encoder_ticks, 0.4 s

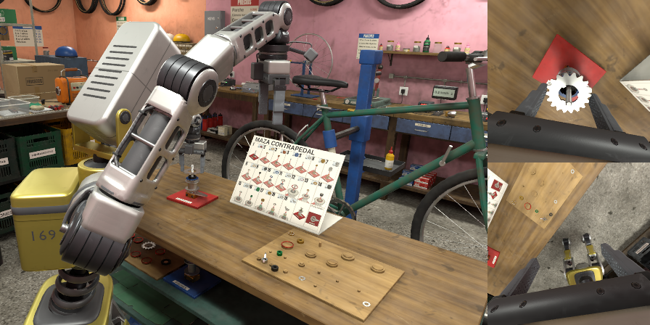R joints 150 -12 -132 39 -16 111 -138, 403 26 497, 0 0 -100, 0 -100 0, 110. L joints 75 90 -74 52 -91 91 28, 286 713 136, 0 0 -100, 92 -40 0, 75. Torso joints 406. Base. Camera 153 -822 661, 21 93 -31, 98 -21 3
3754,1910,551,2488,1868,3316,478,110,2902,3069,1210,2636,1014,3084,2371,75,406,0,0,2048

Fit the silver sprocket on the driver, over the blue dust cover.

3754,1910,551,2489,1868,3316,478,110,2881,3069,1194,2635,1037,3055,2371,65,406,0,0,2048
